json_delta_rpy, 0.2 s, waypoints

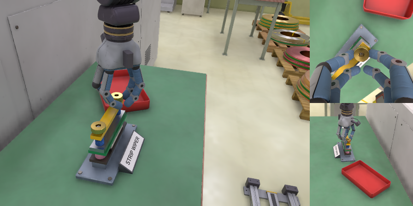R 733 -282 124, 1 0 -100, -74 -67 -1, 25, tips 18 -20 147, 18 21 147, -18 11 144, -18 -10 143. Base. Camera 578 185 433, 12 -83 -54, -98 -19 6

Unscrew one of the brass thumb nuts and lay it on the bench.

{"arm": {"position": {"x": -4.4, "y": -8.0, "z": 0.6}, "rotation": {"roll": -0.3, "pitch": -0.2, "yaw": 29.5}, "grip": 0.08, "thumb": {"thumb_x": 0.0, "thumb_y": 6.7, "thumb_z": -2.1}, "index": {"index_x": 0.0, "index_y": -9.8, "index_z": -3.1}, "middle": {"middle_x": 0.0, "middle_y": 3.6, "middle_z": 1.2}, "ring": {"ring_x": 0.0, "ring_y": -2.5, "ring_z": 1.0}}}
